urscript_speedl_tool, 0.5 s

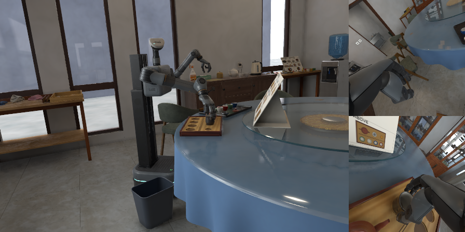R 197 374 1526, 0 100 0, 25 0 -97, 59, tips 17 9 124, 27 84 125, 6 85 125, -13 42 58. L 316 166 2614, -1 100 0, -98 -1 18, 22, tips 17 -28 123, 25 -66 125, 6 -66 124, -13 -40 67. Base. Camera 1212, -2 23 97, 100 7 0

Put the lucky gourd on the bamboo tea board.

speedl(in_tool([0.001, -0.002, -0.030, 0.00, 0.00, 0.00]), a=5) # right
rq_move(95) # right
set_thumb([0.000, 0.004, 0.000]) # right
set_index([0.001, -0.004, 0.000]) # right
set_middle([0.000, -0.002, 0.000]) # right
set_ring([0.000, -0.002, 0.010]) # right
speedl(in_tool([0.000, 0.000, 0.000, 0.00, 0.00, 0.00]), a=5) # left
rq_move(195) # left
set_thumb([0.000, 0.000, 0.000]) # left
set_index([0.000, 0.000, 0.000]) # left
set_middle([0.000, 0.000, 0.000]) # left
set_ring([0.000, 0.000, 0.000]) # left
set_base([0.000, 0.000, 0.000])
